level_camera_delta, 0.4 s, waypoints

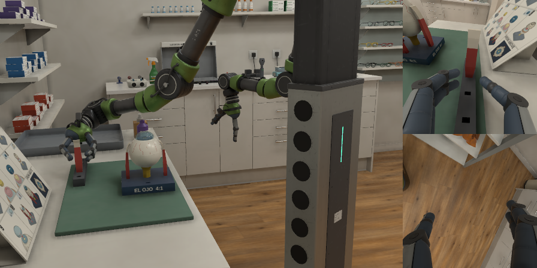R 99 439 1905, -29 91 31, -62 -42 67, 126, tips 0 -75 146, 12 74 147, -12 74 147. L -406 371 1288, 20 47 -86, -97 0 -23, 36, tips 0 27 146, 12 -26 146, -12 -26 147. Base. Camera 448, -1 23 97, 100 2 0

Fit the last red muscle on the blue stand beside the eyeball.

R500500500i500500500m500500500 L507519466500500500501t500500500i500501500m500500500 B500500500
